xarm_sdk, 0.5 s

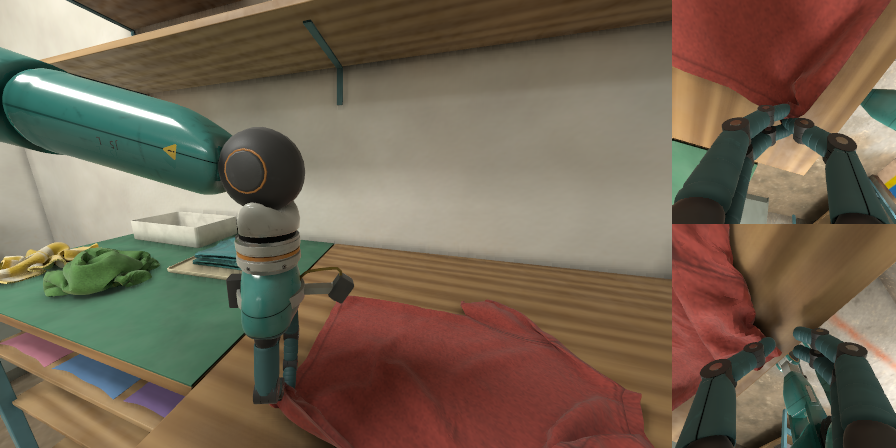R 291 -148 32, 2 3 -100, -70 -72 -3, 19, tips 0 -18 145, 12 18 146, -12 18 146. L 372 152 50, -1 0 -100, -94 -35 1, 0, tips 0 7 143, 12 0 145, -12 3 143. Base. Head 18 14. Camera 197 28 287, 92 29 -24, 30 -95 0
right.set_servo_cartesian([291.2, -147.8, 31.5, -178.1, 0.4, -44.2])
right.set_gripper_position(128)
right.move_thumb(0.0, -18.3, 144.9)
right.move_index(11.5, 18.0, 146.3)
right.move_middle(-11.5, 17.6, 146.4)
left.set_servo_cartesian([371.6, 151.9, 50.1, 179.7, 0.4, -69.7])
left.set_gripper_position(0)
left.move_thumb(0.0, 6.7, 143.1)
left.move_index(11.5, 0.0, 145.0)
left.move_middle(-11.5, 2.8, 143.4)
base.move(0.0, 0.0, 0.0)
head.move(17.5, 14.2)

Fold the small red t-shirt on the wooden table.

right.set_servo_cartesian([291.0, -132.0, 31.3, -178.2, -0.1, -63.7])
right.set_gripper_position(140)
right.move_thumb(0.0, -19.5, 145.3)
right.move_index(11.5, 18.3, 146.3)
right.move_middle(-11.5, 17.9, 146.3)
left.set_servo_cartesian([371.6, 152.0, 50.1, 179.7, 0.4, -69.8])
left.move_thumb(0.0, -14.5, 129.9)
left.move_index(11.5, 17.3, 134.6)
left.move_middle(-11.5, 16.5, 135.4)
base.move(0.1, -0.1, 0.0)
